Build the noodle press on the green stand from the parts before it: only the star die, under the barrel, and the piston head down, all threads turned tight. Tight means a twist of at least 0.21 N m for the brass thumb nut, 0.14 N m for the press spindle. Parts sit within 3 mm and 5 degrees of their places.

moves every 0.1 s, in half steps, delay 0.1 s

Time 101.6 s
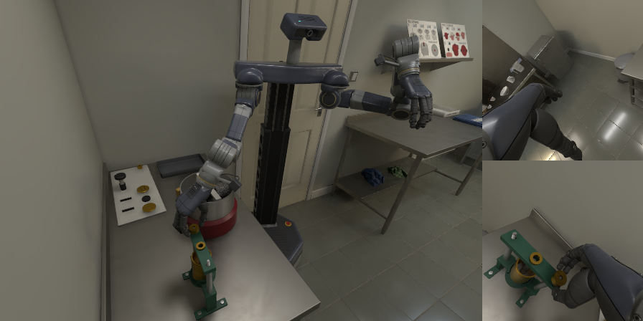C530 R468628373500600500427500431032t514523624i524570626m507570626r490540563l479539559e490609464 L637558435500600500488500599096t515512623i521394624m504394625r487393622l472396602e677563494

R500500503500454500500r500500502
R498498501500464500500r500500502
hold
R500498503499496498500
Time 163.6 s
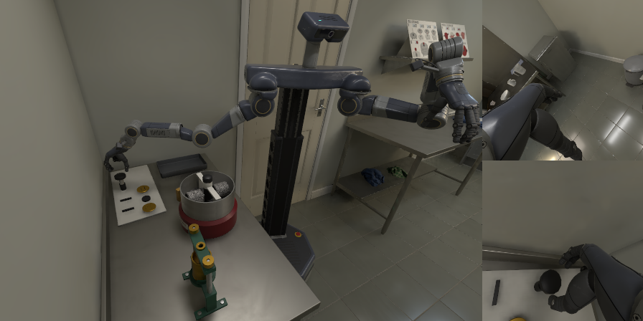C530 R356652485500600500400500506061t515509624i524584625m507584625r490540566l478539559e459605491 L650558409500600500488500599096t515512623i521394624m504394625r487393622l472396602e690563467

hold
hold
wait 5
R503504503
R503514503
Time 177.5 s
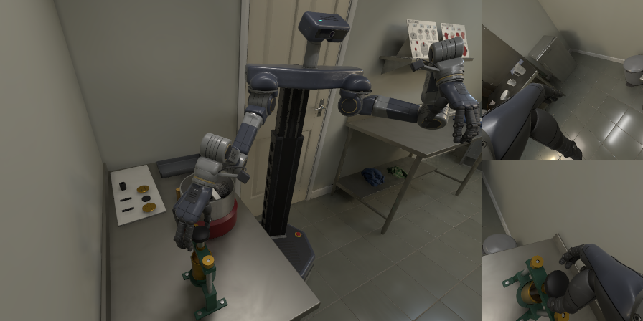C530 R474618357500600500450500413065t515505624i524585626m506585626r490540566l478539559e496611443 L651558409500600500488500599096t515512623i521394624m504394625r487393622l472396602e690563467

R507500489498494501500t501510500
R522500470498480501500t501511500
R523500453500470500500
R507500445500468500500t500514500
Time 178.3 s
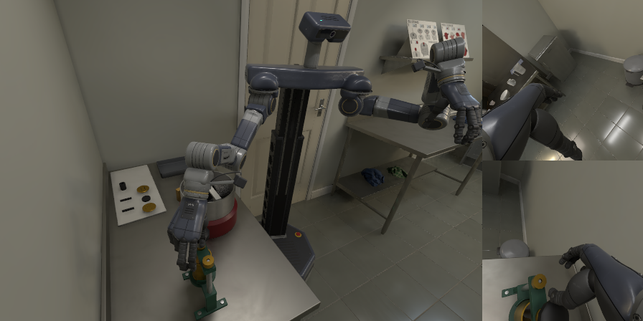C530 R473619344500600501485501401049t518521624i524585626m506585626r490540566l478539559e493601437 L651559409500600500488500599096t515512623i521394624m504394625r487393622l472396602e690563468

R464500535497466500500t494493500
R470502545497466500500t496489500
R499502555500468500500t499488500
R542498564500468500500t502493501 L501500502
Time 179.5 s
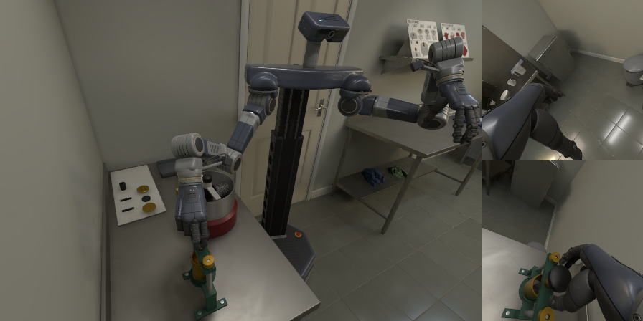C530 R475619359500600500521500402059t514510625i524584626m506583626r490540566l478539559e490609445 L650558409500600500488500599096t515512623i521394624m504394625r487393622l472396602e690563468

Rt501511500i500489500m500493500
Rt500503500i500500499m500500499
Rt500506499i500496499m500495499
Rt501521496i499489498m500488497r500500497l501501498
Rt503534490i498481496m500481494
Rt503536488i498480495m500480493r500500497l501501497
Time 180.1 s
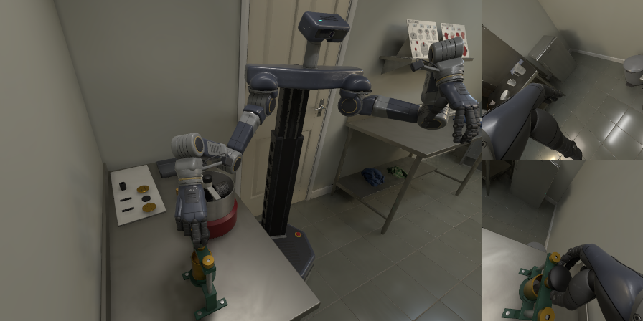C530 R475619359500600500521500402045t515517624i524577625m506577625r490540565l479539558e490609445 L650558409500600500488500599096t515512623i521394624m504394625r487393622l472396602e690563468

Rt504537488i498479495m500479493r500500497
Rt503535489i498480496m500480494l501500498
Rt503532491i497482497m499482495r500500497l500500498
Rt502528493i497484498m499484496l500500498
R500498503500514500500t502523495i498486498m500487497r500501497l500500498
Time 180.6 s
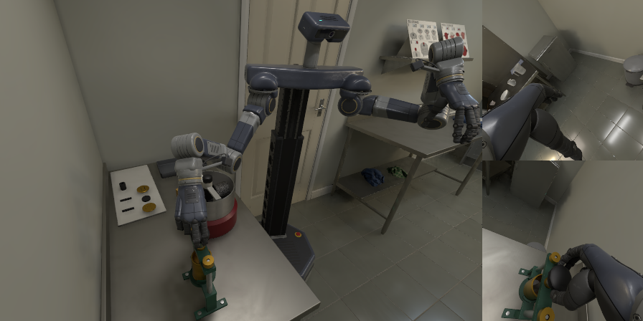C530 R475619359500600500521500402044t515518624i524577625m506576625r490540560l479540555e490609445 L650558409500600500488500599096t515512623i521394624m504394625r487393622l472396602e690563468

R500498503500538500500t502520496i499488498m501488497r500501497l500501498
R500498503500552500500t501516497i499490498m501490497l500501498
R500498503500552500500t501514498i498491499m500491498r500501498l500501498
R500498503500540500500t502514498i498492499
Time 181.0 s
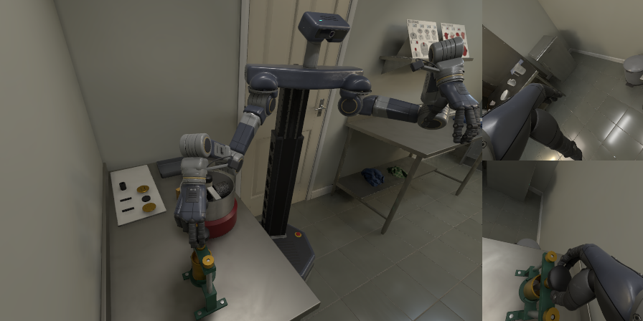C530 R475619359500600500497500400045t514517625i525576626m507576626r490541558l478541552e492612446 L650558409500600500488500599096t515512623i521394624m504394625r487393622l472396602e690563468

Rt504518496i498491498m499490497r500501499l500501499
Rt506521496i498490498m499489497r500502499
Rt507522496i498489498m499488497
R498496504500502500500t507525494i498487498m499486496
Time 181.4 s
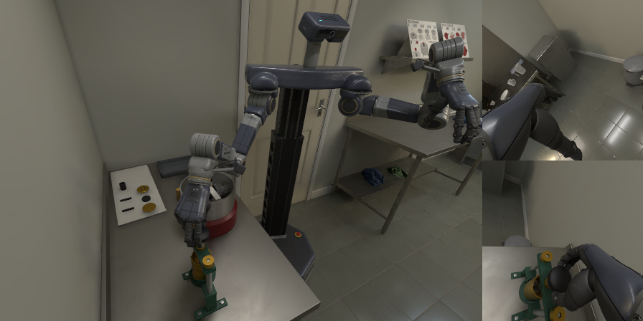C530 R475619359500600500480500402045t513517624i524576625m506576626r490542556l478542551e494613446 L651559409500600500488500599096t515512623i521394624m504394625r487393622l472396602e690563468

Rt506527494i498486498
R501498504
R501498504500514500500t506526494
R500498503500536500500
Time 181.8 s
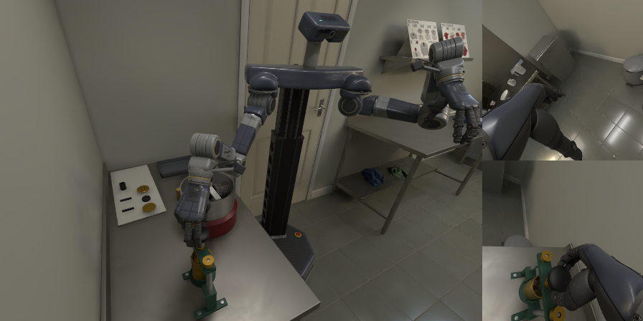C530 R475619359500600500478500402044t514517624i524577626m506576626r490543556l478542551e495614446 L650558409500600500488500599096t515512623i521394624m504394625r487393622l472396602e690563468

R500498503500548500500t506524495i498487498m500487497
R501498504501550502500t506523495e511496491
R501498504501538502500t507522496i498488498m500488497
R500498503500518500500t510520496i498489498
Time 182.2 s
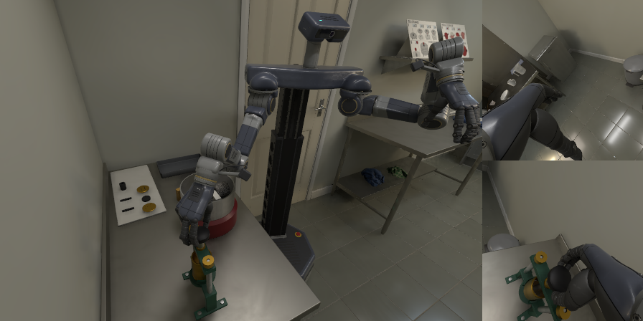C530 R475619359500600500448500415044t511517624i524576626m507576626r490543556l478542551e497614445 L650558409500600500488500599096t515512623i521394624m504394625r487393622l472396602e690563468

Rt511519497m499490497
Rt512518497i498490498m499491497
Rt512517497
Ri497490498m500492498
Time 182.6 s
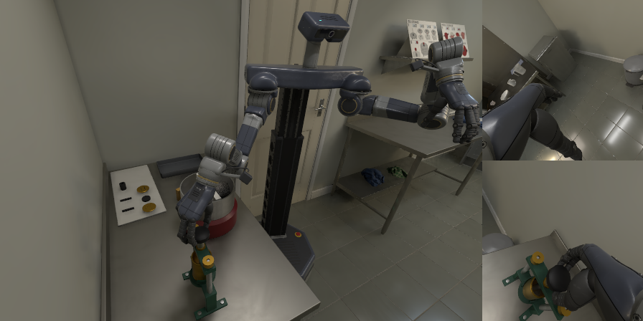C530 R475619359500600500445500417044t512517624i525577626m506575625r490543556l478542551e497614445 L650558409500600500488500599096t515512623i521394624m504394625r487393622l472396602e690563468

Rt512518497
R504496502500510500500t512520496i497489498m500491498
R504496502500526500500t513521496i498488498
R506498501500528500500t513522496i498487498
Ri498487498
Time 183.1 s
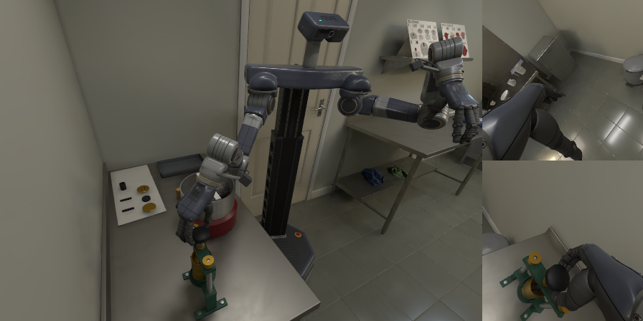C530 R474619360500600500434500425043t512517624i524576625m506573625r490543556l478542551e498613444 L650558409500600500488500599096t515512623i521394624m504394625r487393622l472396602e690563467

R509496498t513521496
Rt513519496i498488498m500494498
Rt512518497
Rt512517497i498489498m500495498
hold
R510496497499510498500t512516497
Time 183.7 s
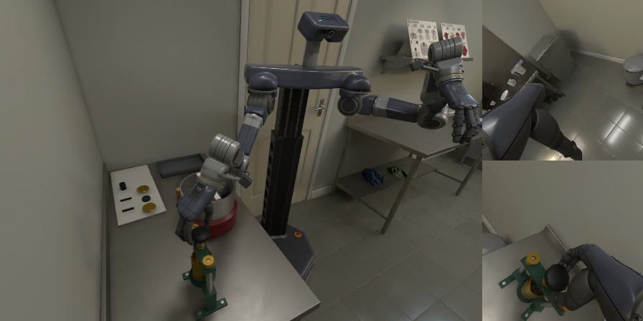C530 R474619360500600500434500425043t512517624i523577626m506573625r490543556l478542551e498613443 L650558409500600500488500599096t515512623i521394624m504394625r487393622l472396602e690563467

R510496497499524498500t512518497
R509496498498526501500t512519496i498488498m500494499
Rt509523495i498487498m500491498
R506498498500504500500t510525494i498486497m500490497
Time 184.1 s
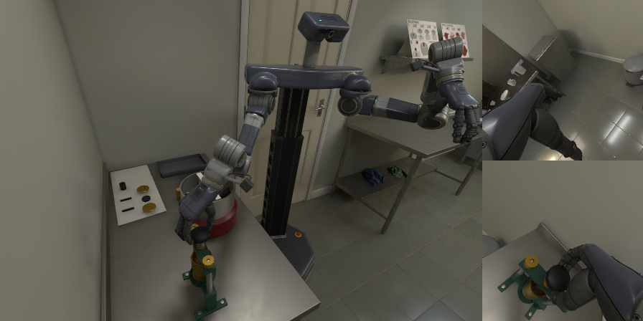C530 R475619360499600500424499435044t515517624i523577626m505575625r490543556l478542551e500612442 L650558409500600500488500599096t515512623i521394624m504394625r487393622l472396602e690563468

R504498499
Rt510524494
hold
hold
R504496499t505512498i499493499m500495499
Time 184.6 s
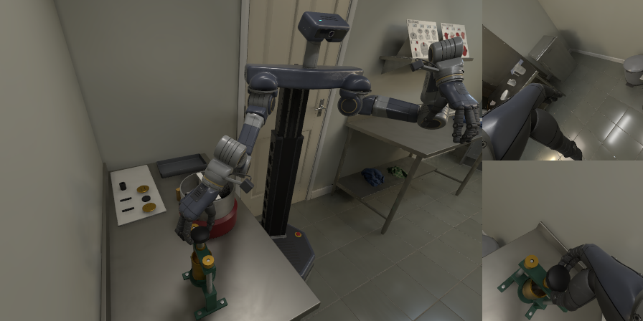C530 R475619360500600500424500435044t514517624i523577625m505574625r490543556l478542551e500612442 L650558409500600500488500599096t515512623i521394624m504394625r487393622l472396602e690563467

Rt500500501i500501500m500500501
R504494499t500499500i500502500m500502500
Rt501498500i500503500m500503500
R504486502t501497499i500504500m500504499
R503474503500502500500t501500500i500501500m500500499
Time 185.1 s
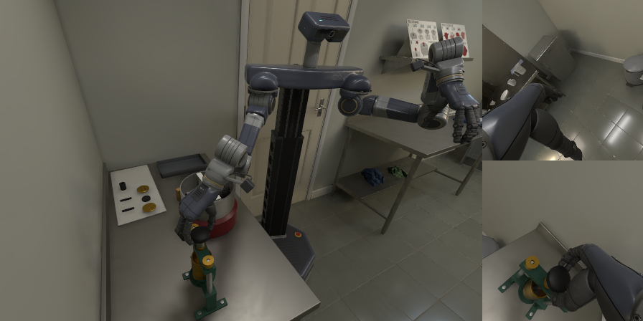C530 R475618359500600500424500435051t514513624i523580625m505579625r490543556l478542551e500611441 L651558409500600500488500599096t515512623i521394624m504394625r487393622l472396602e690563468

R503458503500504500500t500495500i500505500m500506500r500499502l500499501
R505442506500506500500i500503500m501506500r500498506l501498505
R520430515500508500500t501496500i500503500m501505500r500499504l500499503
R539426523500510500500t501499500r500497504l501499505
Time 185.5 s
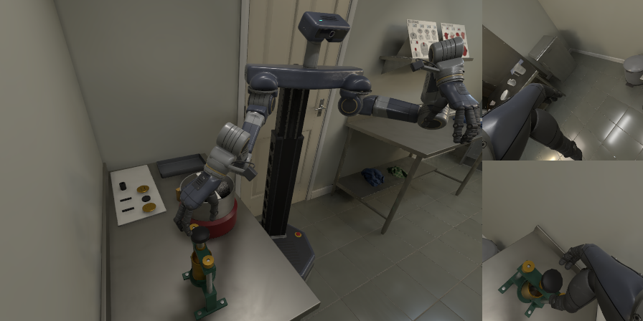C530 R477606361500600500421500439060t514509624i523584625m506584625r490542560l478540554e500606437 L650558409500600500488500599096t515512623i521394624m504394625r487393622l472396602e690563468

R561440533500512500500r500498504l501499504
R577460541500512500500
R584488543500512500500l500500502e556514493
R581512543502512499500r500500502e607534501
